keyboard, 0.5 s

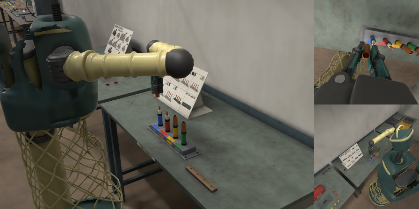R -38 714 1703, 0 100 0, 38 0 -92, 21. Base. Camera 957, -2 43 90, 100 5 0

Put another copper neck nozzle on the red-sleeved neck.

> d37 f4 s80 x10
